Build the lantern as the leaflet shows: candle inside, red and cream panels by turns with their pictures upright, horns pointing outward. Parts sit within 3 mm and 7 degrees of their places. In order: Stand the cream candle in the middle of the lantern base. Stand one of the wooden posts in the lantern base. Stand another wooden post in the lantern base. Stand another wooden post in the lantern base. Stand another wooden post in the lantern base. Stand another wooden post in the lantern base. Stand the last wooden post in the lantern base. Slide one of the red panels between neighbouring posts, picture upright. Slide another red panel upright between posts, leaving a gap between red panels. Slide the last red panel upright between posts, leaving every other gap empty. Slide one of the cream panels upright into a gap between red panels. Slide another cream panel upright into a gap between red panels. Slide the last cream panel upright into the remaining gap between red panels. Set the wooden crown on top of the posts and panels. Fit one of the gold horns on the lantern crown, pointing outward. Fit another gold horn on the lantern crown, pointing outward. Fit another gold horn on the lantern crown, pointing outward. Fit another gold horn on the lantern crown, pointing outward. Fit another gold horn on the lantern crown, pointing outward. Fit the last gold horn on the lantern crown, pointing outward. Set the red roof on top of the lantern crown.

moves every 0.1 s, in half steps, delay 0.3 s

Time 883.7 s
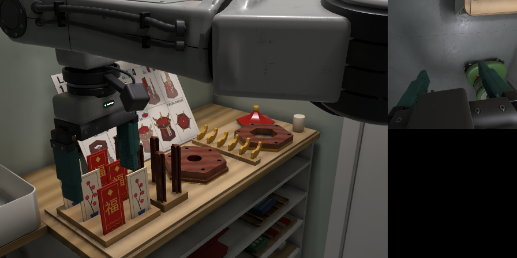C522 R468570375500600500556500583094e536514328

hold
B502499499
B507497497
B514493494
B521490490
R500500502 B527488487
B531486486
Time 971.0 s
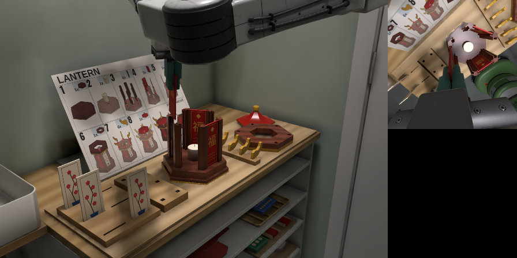C522 R486571492496599513594500533006e502522403

R502508498
R500512500498500500500
R499516506491500498500
R498520511485500495500
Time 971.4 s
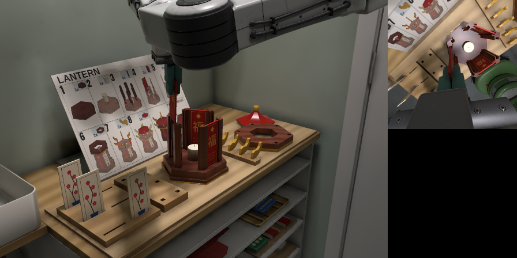C522 R486574491495599513594500533006e503523403

R496526513483500495500
R496532511485500497500
R499542506489500498500
R500552502e502520510
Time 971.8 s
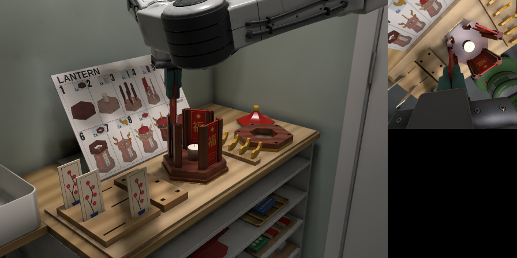C522 R485578493498600506595500533006e500523409

R500560500e507526503
R500560500e510530498
R500556500e509528502
R502550500
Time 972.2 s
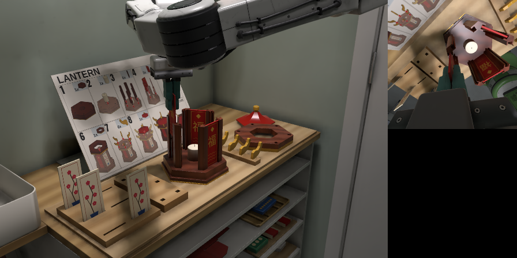C522 R485588494500600499594500533006e500527413

R500538500
R500528500
R500516500
R502510500
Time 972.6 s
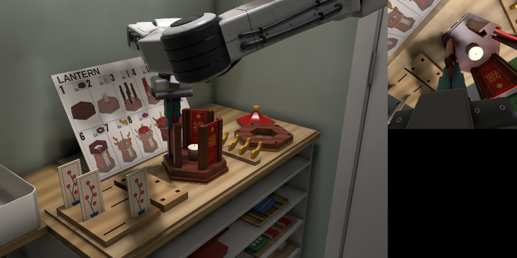C522 R485600494500600500594500533006e502533414

hold
hold
hold
R500500500500500500510
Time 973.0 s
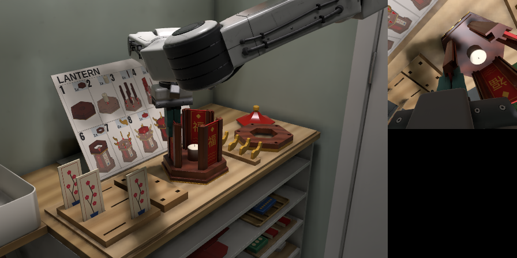C522 R485603494499600500594501533006e502534414

hold
hold
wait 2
R500500500
hold
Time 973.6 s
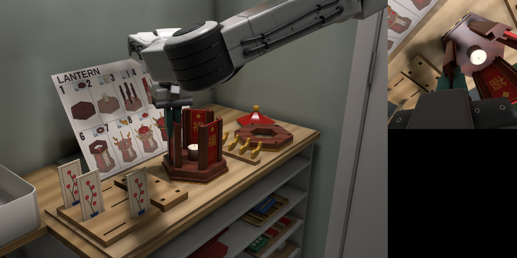C522 R485603494499600500594501533016e502534414

hold
hold
R500480500
R500460500
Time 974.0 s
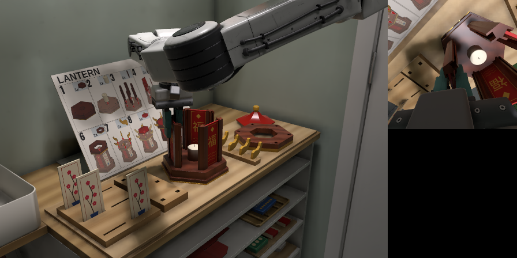C522 R485603494499600500594501533016e502534414

R502444500
R499438494500504500516e490464492
R490442467500518500500e497458470
R483456438500534500500
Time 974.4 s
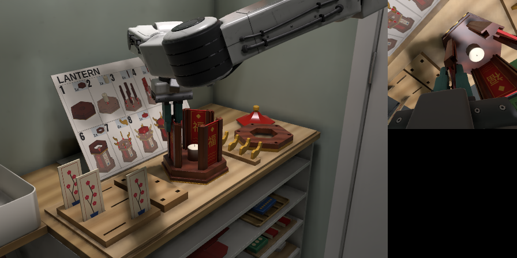C522 R485596494499600500594501533016e501531413

R475476409500548498500
R470494394500558498500
R467506386500564500500
R467514388500564500500e544482419
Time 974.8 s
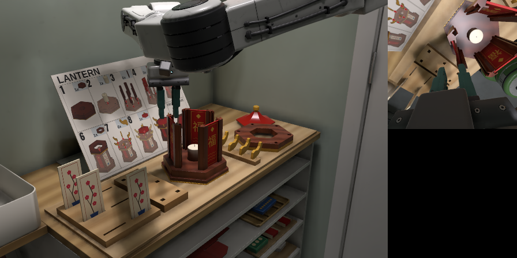C522 R482587482500600500599500510032e503524402

R468522390500562500500e544484429
R470528392500560500500e545492437
R474532405500554500500e540498450
R478532425500544500500
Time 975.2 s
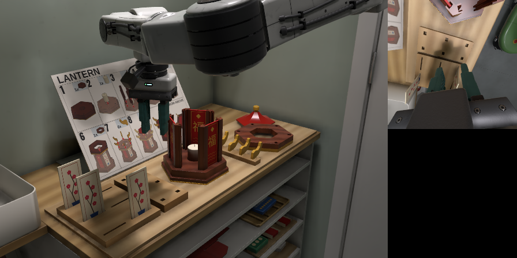C522 R475589458500600500593500464032e513520385

R484530448498530500500
R492524469498516500500
R497514486500508500500
hold
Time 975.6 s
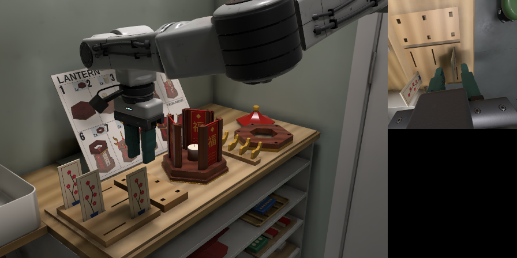C522 R471596441500600500577500436032e520521377

hold
hold
R500514502498498502500
R500532500
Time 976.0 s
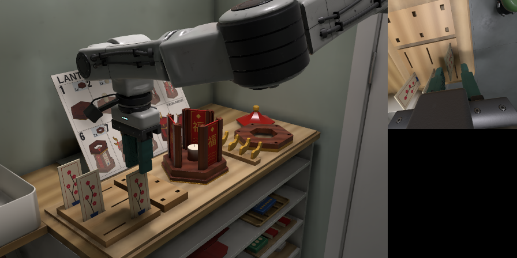C522 R471598439500600500575500434032e521522376

R500542500
R500544500500498500468
R500540500
R500530500
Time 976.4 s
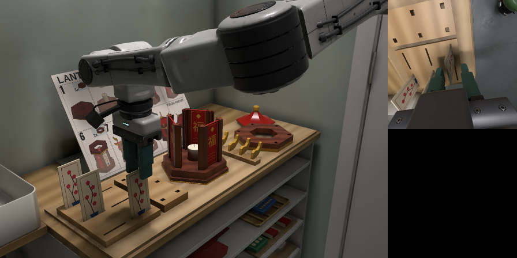C522 R470604439500600500575500434032e521525377

R500518500
R500508500
hold
hold
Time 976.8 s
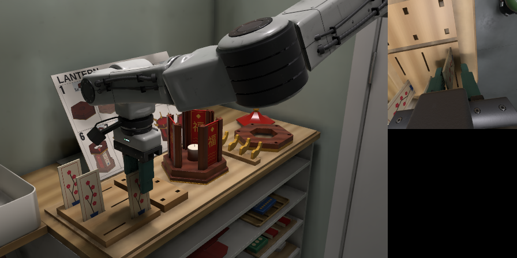C522 R470611439500600500576500435026e522529378

hold
hold
hold
R500496500
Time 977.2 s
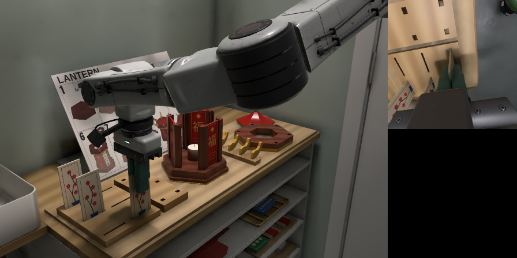C522 R470611439500600500576500435006e522529378

R500484500
R502468500
R502456500e498472490
R503448504e496466491
R508436513502494500500e495462493
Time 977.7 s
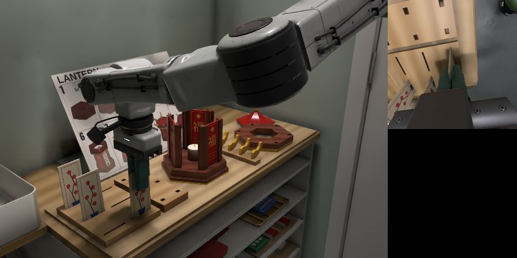C522 R471608439499600500576500435006e522528378

R519422525502488500500e495466495
R535416546502478500500e490470502
R547418567504468501500e483470509
R557428579506462501500e477478520
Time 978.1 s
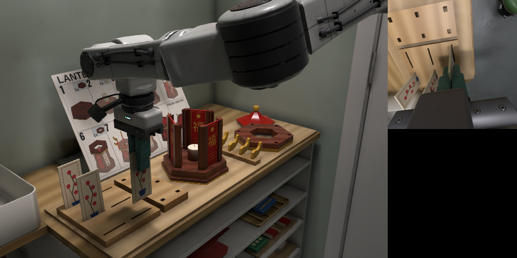C522 R472594442499600500579501438006e521520376

R563438586506458499500e472490527
R568450591508456499500e467498541
R568458593508454499500e461496552
R570464595508452497500
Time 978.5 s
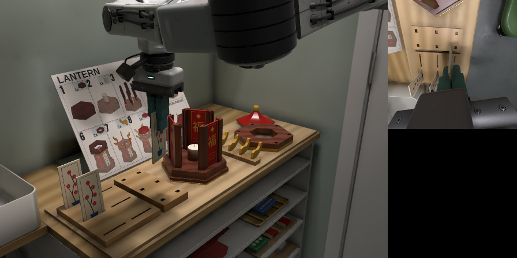C522 R484578458498600504592504462006e516515380

R571470597508452497500
R571478597508452497500
R568482595508454497500e457510589
R560490583508460497500e466508581
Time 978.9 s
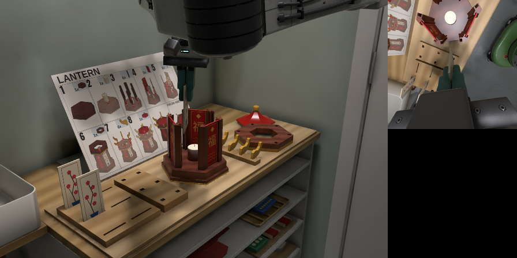C522 R498570479497600508600504496006e507516392

R551496568508466497500e476510569
R535504548506476497500
R522508533504484497500
R511506514
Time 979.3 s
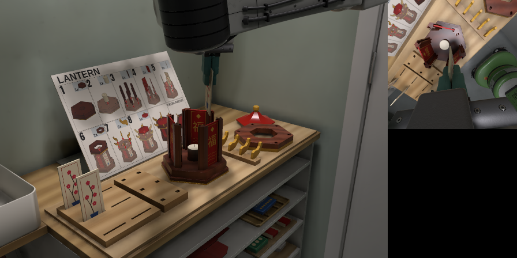C522 R511568497496599512597501526006e499518409

hold
hold
hold
hold
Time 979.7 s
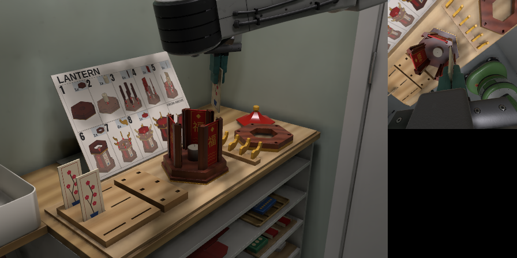C522 R514569501496599513595500532006e498520414

R500506500
R500514500498498502500
R500516500
R502514500500500500500
R502510498
R501508496
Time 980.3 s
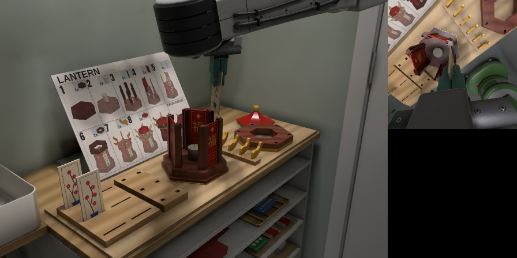C522 R514572502495599513594501533006e498521414

R500510498
R500512500496500499500
R499516506489500498500
R498520511485500497500
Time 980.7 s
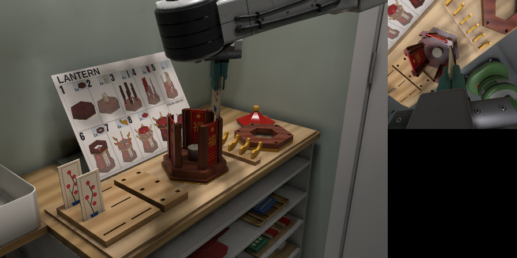C522 R514574501495599513594500533006e499523413

R496526511485500495500
R496532511485500495500
R499542506
R500552502e503518508
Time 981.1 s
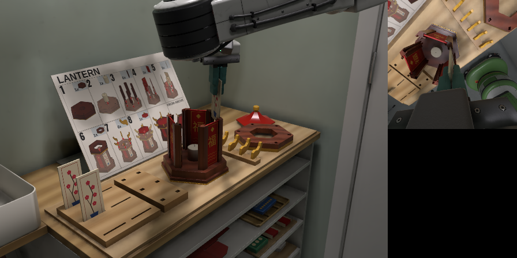C522 R513578503498600504594501533006e497523420

R500558500e508526499
R500560500e510532498
R502558500e510530498
R502550500
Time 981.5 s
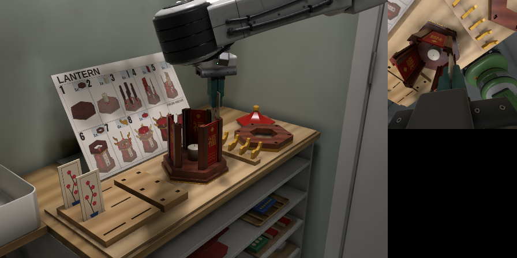C522 R513589504499600500594501533006e497528423

R500536500
R500528498
R500518500
R500510500
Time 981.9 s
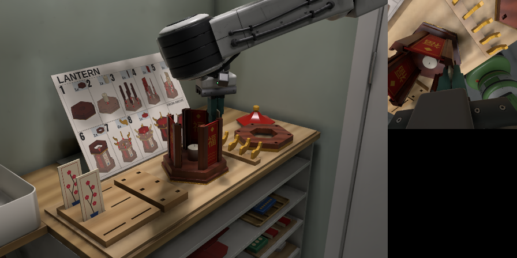C522 R513600504500600500594500533006e499533423

hold
hold
hold
hold
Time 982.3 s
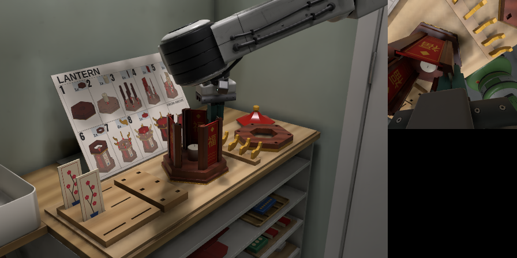C522 R513603504500600500594500533006e500535423

R500500500500500500510
hold
hold
hold
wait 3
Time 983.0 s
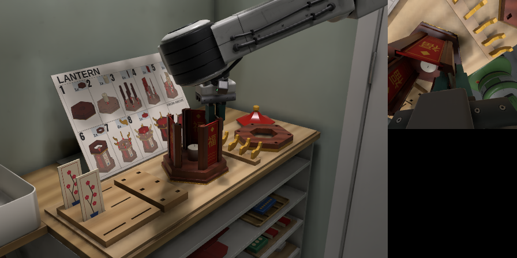C522 R513603504500600500594500533016e500535423

hold
R502482500
R502464500
R500448500
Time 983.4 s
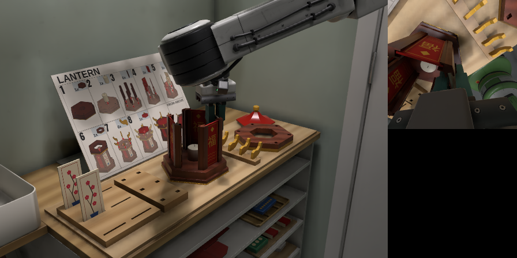C522 R513603504500600500594500533016e500535423

R495440497500502500500
R480444481500510500500
R458456461500518500516e498458456
R436472439500528500500e506458434
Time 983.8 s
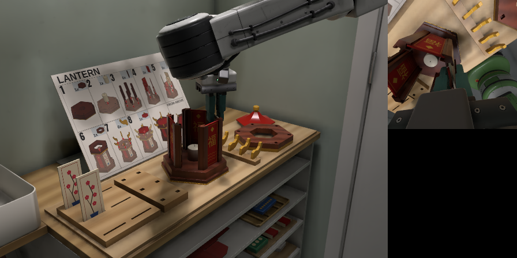C522 R513593503500600500595500533016e498530422

R421484425500534500500e516466420
R414494418500536498500e522474421
R412500417500538500500e525476428
R413506416500538500500
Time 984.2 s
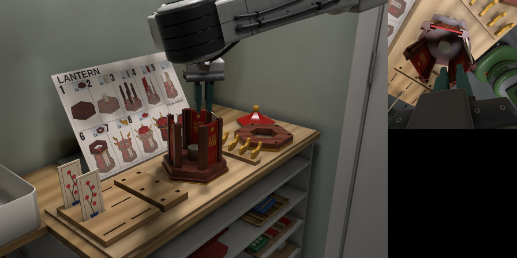C522 R500586491499600500599500514026e500522409

R413508416500538500500
R414510418500540500500
R414512418500540502500e518486464
R414514418498538502500
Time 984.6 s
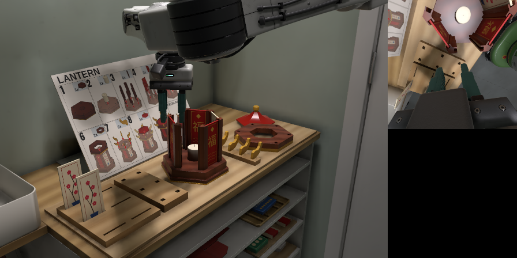C522 R482587473500600500599500486032e506518395

R414516418500538500500
R414520420500538500500
R419522423500536502500
R431522435500532502500e502506500
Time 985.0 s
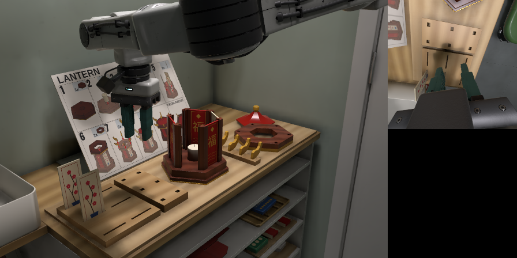C522 R463590455501600500591499458032e510517388

R444524447500526502500e499504504
R461522464498518502500
R478520478498510500500
R490512492
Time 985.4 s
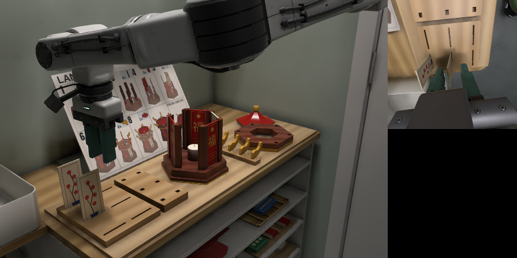C522 R448595440500600501579500438032e510519388

hold
R500500500
hold
R500502500
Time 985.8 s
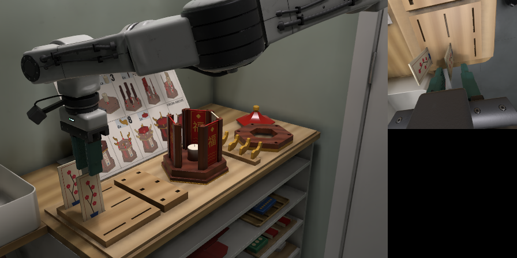C522 R445598437500600500576500435032e510520389

R500514500
R500530500
R502540500
R502544500500500500468
R500540500
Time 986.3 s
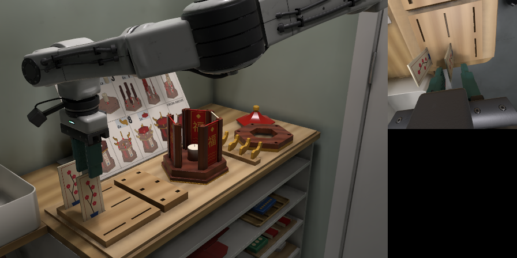C522 R445601437500600500576500435032e510522390

R498530500
R500516502
R500506500
R500502500
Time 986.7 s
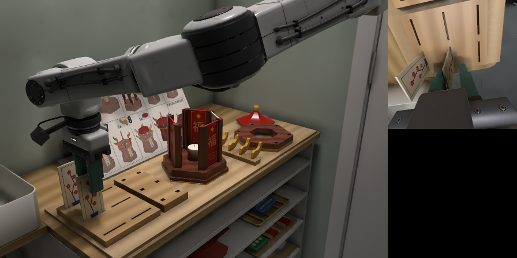C522 R445610437500600500576500435019e510527392

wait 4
R502498500
R502486500
R500468500e500476490
R500456500e496468491
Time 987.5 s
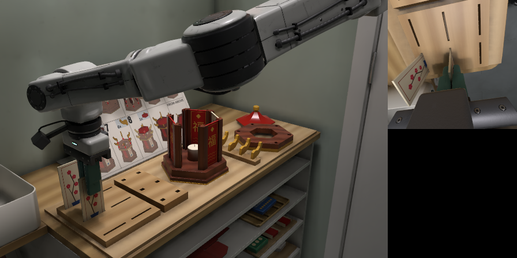C522 R445611437500600500576500435006e510528392

R503450506
R512438520502500500500
R523426538
R537424558504500497500
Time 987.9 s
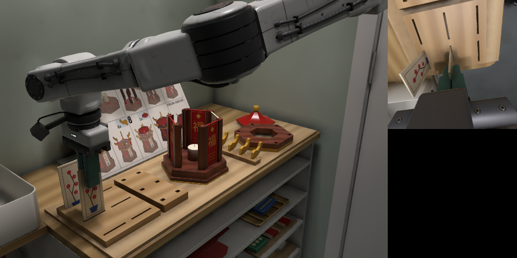C522 R445604437500600500576500435006e510522390

R549428578503500495500
R558436593503500495500e486494521
R560444597505500495500e483498528
R563452598505500495500
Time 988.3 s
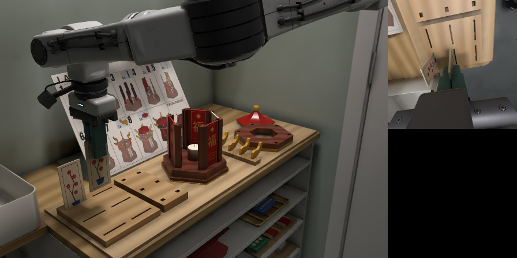C522 R451589447500600502576501435006e509516389

R563456602505502495500
R564462604505502495500
R564466604505500495500e472492558
R564470604505500495500e471486564
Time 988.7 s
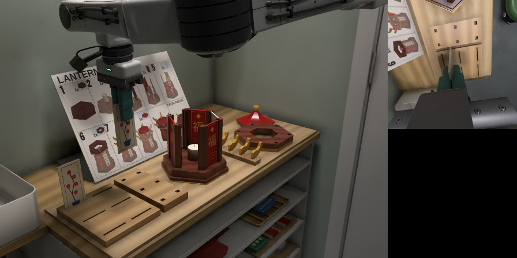C522 R464577468503600505576501435006e504515396

R563474602505500495500
R557482589
R546490575504500497500
R532500553504500497500
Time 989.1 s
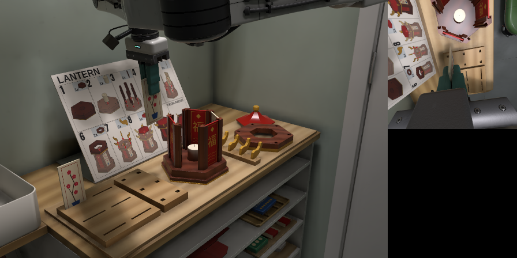C522 R477570491507599508576500435006e498513410

R521506535
R511504516
hold
hold
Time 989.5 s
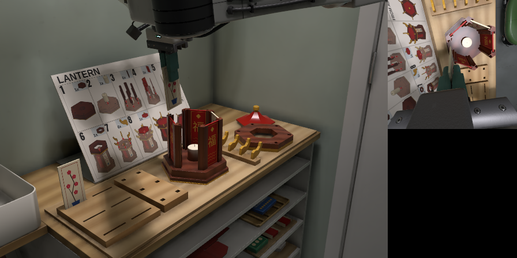C522 R486569505509599510576500435006e496515419

hold
R500506500
R502514500e500500500
R502516500
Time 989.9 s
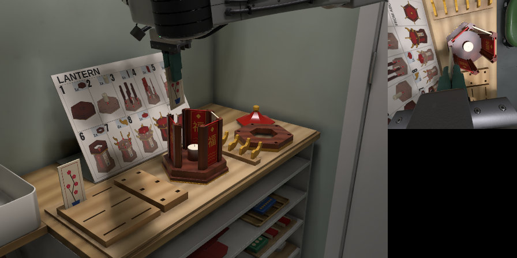C522 R486569507509599511576500435006e495515419

R500512500
R498510498
R498508498
R500510498
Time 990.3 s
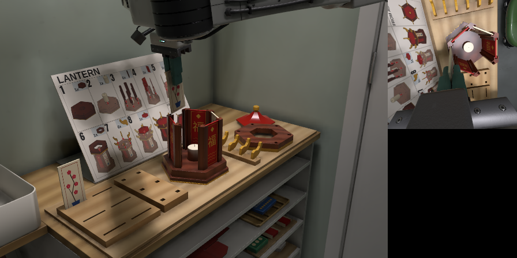C522 R487572507509599510576500435006e496516419

R502512500498500500500
R505516503493500505500
R508520509488502510500
R508526511486502513500
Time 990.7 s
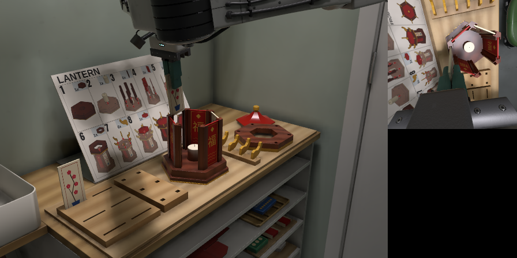C522 R486575507509599510576500435006e496517419

R508532509488500512500
R505542503
R502552502
R500560500e505528505
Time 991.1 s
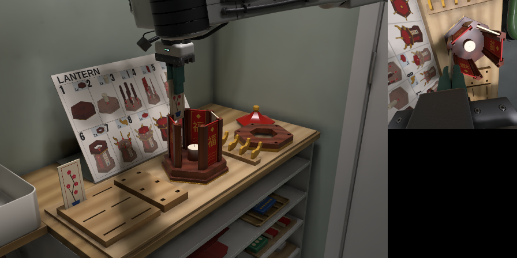C522 R488580508501600501575500434006e494516426

R502562500e505526505
R502556500
R500548500
R500538500
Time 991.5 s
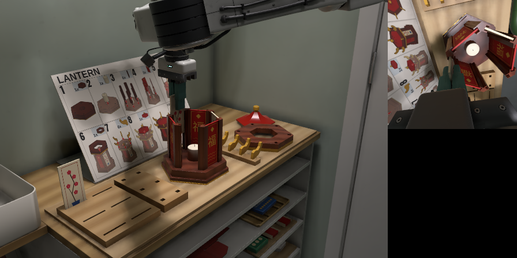C522 R488593509500600500575500434006e495522427

R500528500
R500518500
R500508500
R500502500
